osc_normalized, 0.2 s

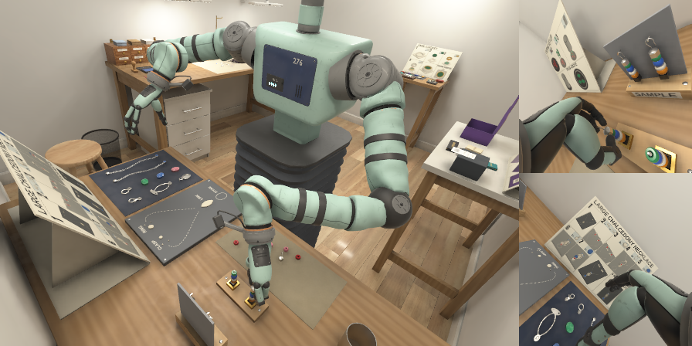R 413 -217 219, 0 0 -100, 100 0 0, 81, tips 13 -10 103, 18 89 104, 3 90 105. L 468 287 55, 0 0 -100, -49 -87 0, 10, tips 15 -23 90, 15 -56 92, 5 -37 62. Base. Camera 727 472 582, -63 -52 -57, -69 72 10

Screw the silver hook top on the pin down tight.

[0.000, 0.000, 0.000, 0.000, 0.000, 0.000, -1.00, 0.000, 0.000, 0.000, 0.000, 0.000, 0.000, 0.000, 0.000, 0.000, 0.000, 0.000, 0.000, 0.000, 0.000, 0.000, 0.85, -0.003, -0.029, 0.000, 0.002, 0.022, 0.000, 0.000, 0.000, 0.000, 0.000, 0.000, 0.000]
